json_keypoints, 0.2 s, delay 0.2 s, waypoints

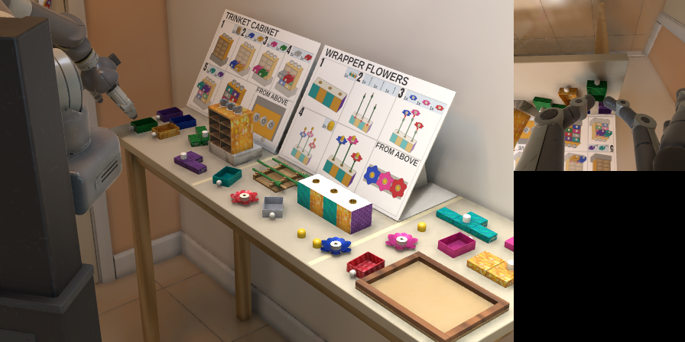R 763 163 864, 38 -36 -85, 70 72 1, 14, tips 0 -20 175, 30 125 157, 0 17 178, -30 125 157. Base. Camera -1094 -684 1680, 86 23 -45, 25 -97 -2
{"arm": {"points": [716.9, 206.3, 966.6, 751.0, 151.2, 864.2, 774.5, 175.4, 864.5], "thumb": [0.0, -19.8, 175.3], "index": [30.3, 124.6, 156.6], "middle": [0.0, 17.3, 177.8], "ring": [-30.3, 124.6, 156.5]}, "base": [0.0, 0.0, 0.000]}

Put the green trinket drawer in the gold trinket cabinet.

{"arm": {"points": [729.0, 214.7, 960.5, 763.7, 160.2, 857.9, 787.6, 184.9, 858.6], "thumb": [0.0, -19.7, 175.4], "index": [30.3, 124.7, 156.5], "middle": [0.0, 17.1, 177.9], "ring": [-30.3, 124.7, 156.5]}, "base": [0.5, 0.0, 0.001]}
